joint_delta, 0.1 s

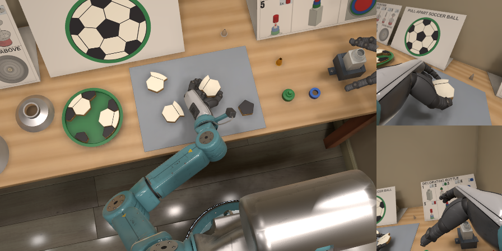R joints -3 41 29 137 65 -64 55, 437 -297 270, 36 72 -59, 92 -36 13, 96, tips 15 -12 123, 21 106 124, 4 106 125. L joints 35 22 -65 106 -21 -72 136, 523 39 60, 55 -56 -62, -71 -71 0, 36, tips 15 -12 125, 16 -81 126, 6 -44 67. Torso joints 312. Base. Camera 106 194 1352, 24 -5 -97, -22 -98 0

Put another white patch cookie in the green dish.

R500500500500500500501500 L468541529538478445538486t500495500i500505500m500500501 B500500500
